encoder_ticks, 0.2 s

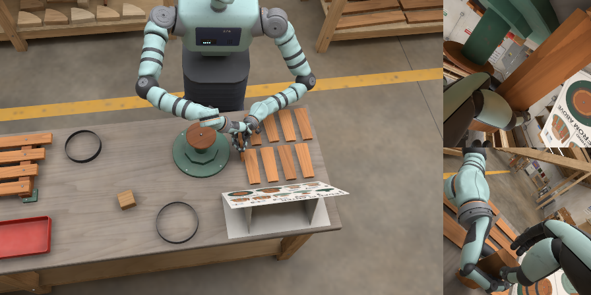R joints 85 30 -57 77 121 -69 -19, 527 82 998, 6 18 -98, -6 98 18, 29, tips 13 19 104, 18 61 105, 4 60 105. L joints 32 40 -42 112 -25 -27 -10, 562 86 946, 100 5 6, -5 100 0, 0, tips 13 -31 104, 18 -42 106, 4 -40 104. Torso joints 227. Base. Camera 1271 -78 2381, -45 5 -89, 3 100 4
3011,2388,1394,2926,3423,1268,1827,29,13,19,104,18,61,105,4,60,105,2413,2500,1565,3328,1759,1746,1933,0,13,-31,104,18,-42,106,4,-40,104,227,0,0,2048

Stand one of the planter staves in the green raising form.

2999,2379,1391,2918,3412,1274,1815,29,13,18,104,18,60,105,4,60,105,2413,2501,1565,3329,1760,1745,1933,0,14,-36,103,18,-40,104,4,-41,105,227,0,0,2048
